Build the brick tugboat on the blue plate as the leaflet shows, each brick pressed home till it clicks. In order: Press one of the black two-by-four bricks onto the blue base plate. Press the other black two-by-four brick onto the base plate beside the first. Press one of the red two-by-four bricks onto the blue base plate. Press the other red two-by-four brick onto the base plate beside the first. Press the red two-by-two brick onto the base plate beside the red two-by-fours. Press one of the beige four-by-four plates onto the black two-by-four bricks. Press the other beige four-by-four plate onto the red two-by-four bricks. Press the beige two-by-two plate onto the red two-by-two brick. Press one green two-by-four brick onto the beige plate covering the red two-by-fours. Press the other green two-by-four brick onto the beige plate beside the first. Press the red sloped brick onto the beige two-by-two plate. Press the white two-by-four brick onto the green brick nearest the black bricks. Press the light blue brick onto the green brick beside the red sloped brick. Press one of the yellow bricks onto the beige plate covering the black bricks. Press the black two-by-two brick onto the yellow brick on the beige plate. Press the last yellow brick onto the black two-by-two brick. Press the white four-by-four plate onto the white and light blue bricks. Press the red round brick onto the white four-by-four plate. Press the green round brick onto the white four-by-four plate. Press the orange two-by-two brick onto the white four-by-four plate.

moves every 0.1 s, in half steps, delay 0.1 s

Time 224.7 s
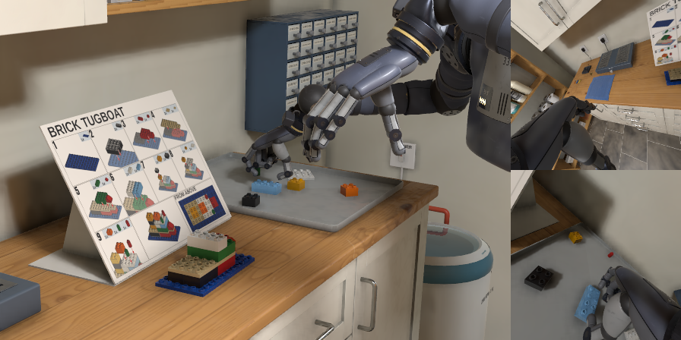C516 R511642730500600500410500543033t515514609i515579610m506544574r490540566l479539559e613589730 L535568514500600500598500520096t515512623i521394624m504394625r487393622l472396602e616544466

R500526500
R500520500
hold
R502502499
Ri500501500
Rt501504498i501496498
Rt501505498i501495498
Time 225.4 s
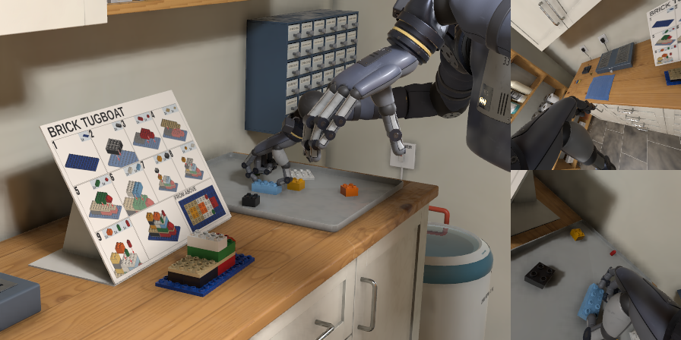C516 R511645730500600500410500543033t515514609i515579609m506544574r490540566l479539559e613591729 L535568514500600500598500520096t515512623i521394624m504394625r487393622l472396602e616544466

hold
Rt500501500i500499500
Rt500505500i501495499m500500498r500500498l500500499
Rt500510498i501490497m500500497r500500497l501500497
Rt501512498i502489497m500500497
Rm500500497r500500497
